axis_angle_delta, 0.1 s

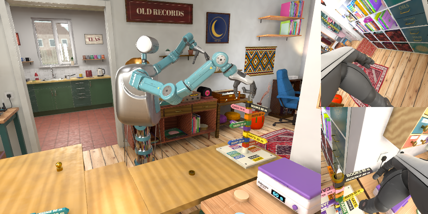R 619 -447 360, 17 34 -93, 90 -44 0, 36, tips 15 11 125, 16 82 126, 6 43 74. L 468 229 495, 0 0 -100, -100 0 0, 96, tips 15 12 123, 21 -106 124, 4 -106 125. Base. Camera 318 -1387 559, -12 96 -26, 99 11 -3

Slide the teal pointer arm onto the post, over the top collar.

right position: -1.7 -1.9 -0.8; rotation: -0.88 0.39 0.26 13.5; gripper: 3.1; thumb: 0.0 0.3 0.0; index: 0.0 -0.3 0.0; middle: -0.1 0.0 0.0
left position: 0.0 0.0 0.0
base: 0.0 0.0 0.0
